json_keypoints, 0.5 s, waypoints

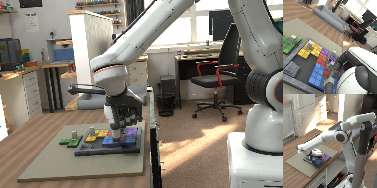R 525 48 51, 2 -7 -100, 13 -99 7, 0, tips 24 48 154, 27 79 157, 9 61 97, -14 58 86, -29 54 77. Camera 209 899 389, 26 -94 -21, -97 -25 -7
{"arm": {"points": [523.1, 56.0, 170.4, 524.2, 57.9, 50.0, 526.7, 38.1, 51.4], "thumb": [24.2, 48.4, 153.7], "index": [27.4, 78.7, 156.7], "middle": [9.0, 60.8, 97.1], "ring": [-13.8, 57.6, 86.5], "little": [-29.1, 54.2, 77.4]}}

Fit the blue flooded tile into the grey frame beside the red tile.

{"arm": {"points": [523.3, 56.2, 160.0, 524.3, 58.2, 39.6, 526.9, 38.2, 41.0], "thumb": [26.4, 62.1, 147.8], "index": [28.3, 65.8, 148.9], "middle": [8.9, 61.1, 97.4], "ring": [-14.1, 57.9, 86.3], "little": [-27.8, 54.6, 77.8]}}
